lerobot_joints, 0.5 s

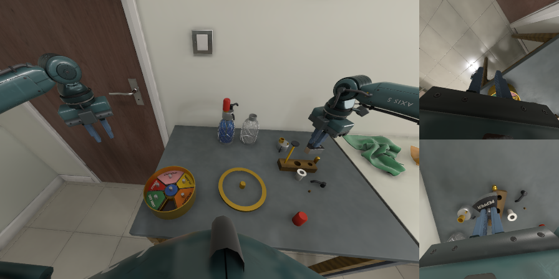R joints 100 51 -108 77 -81 81 -86, 539 -355 832, 1 0 -100, -94 -34 -1, 10. L joints 89 68 -80 98 91 -99 65, 451 382 890, 0 0 -100, 59 -81 0, 26. Torso joints 273. Base. Camera 112 6 1207, 74 6 -67, 8 -100 0
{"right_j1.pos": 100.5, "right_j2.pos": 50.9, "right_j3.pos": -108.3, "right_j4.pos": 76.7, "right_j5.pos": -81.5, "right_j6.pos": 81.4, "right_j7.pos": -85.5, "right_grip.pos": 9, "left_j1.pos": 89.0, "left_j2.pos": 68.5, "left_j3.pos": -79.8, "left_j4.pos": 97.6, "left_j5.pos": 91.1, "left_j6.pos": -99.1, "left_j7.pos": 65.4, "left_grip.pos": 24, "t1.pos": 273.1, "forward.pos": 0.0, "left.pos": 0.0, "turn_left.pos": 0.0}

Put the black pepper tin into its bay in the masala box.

{"right_j1.pos": 107.8, "right_j2.pos": 62.6, "right_j3.pos": -110.1, "right_j4.pos": 109.4, "right_j5.pos": -83.9, "right_j6.pos": 83.3, "right_j7.pos": -43.9, "right_grip.pos": 0, "left_j1.pos": 89.1, "left_j2.pos": 68.4, "left_j3.pos": -79.7, "left_j4.pos": 97.6, "left_j5.pos": 91.1, "left_j6.pos": -99.3, "left_j7.pos": 65.5, "left_grip.pos": 24, "t1.pos": 271.8, "forward.pos": -0.2, "left.pos": -0.1, "turn_left.pos": 0.0}
